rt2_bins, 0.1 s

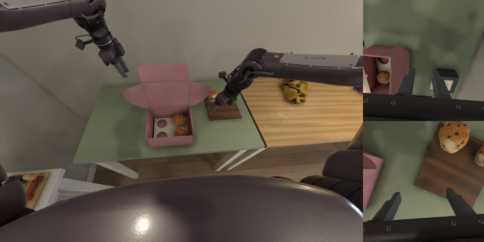R 528 -255 135, 20 10 -98, 46 -89 1, 86. L 634 201 297, 0 -17 -99, 100 -1 0, 31. Base. Head -6 57. Camera 125 -9 645, 53 -5 -84, -10 -100 0

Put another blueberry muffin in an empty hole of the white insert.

0 144 122 124 129 130 131 55 128 128 128 128 128 128 183 128 128 128 128 128
